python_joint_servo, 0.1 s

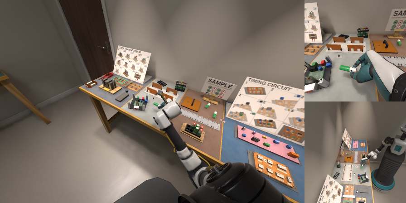R joints 8 21 122 -8 -82 90, 503 -364 69, 60 21 -77, 33 -94 0, 5, tips 15 32 124, 15 61 126, 7 45 64, -10 42 57, -22 41 52. Torso joints 286. Base. Head -30 38. Camera 106 -47 567, 63 -39 -67, -50 -87 4
arm.servo_j([0.145, 0.370, 2.121, -0.141, -1.424, 1.563])
arm.gripper.move(0.005)
arm.move_thumb(0.015, 0.032, 0.124)
arm.move_index(0.015, 0.061, 0.126)
arm.move_middle(0.007, 0.045, 0.064)
arm.move_ring(-0.010, 0.042, 0.057)
arm.move_little(-0.022, 0.041, 0.052)
torso.move(0.286)
base.move(0.000, 0.000, 0.000)
head.move(-0.523, 0.664)

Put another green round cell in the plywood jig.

arm.servo_j([0.166, 0.378, 2.139, -0.127, -1.463, 1.554])
arm.gripper.move(0.000)
arm.move_thumb(0.015, 0.041, 0.122)
arm.move_index(0.017, 0.053, 0.124)
arm.move_middle(0.007, 0.045, 0.063)
arm.move_ring(-0.011, 0.042, 0.057)
arm.move_little(-0.021, 0.040, 0.052)
head.move(-0.522, 0.664)
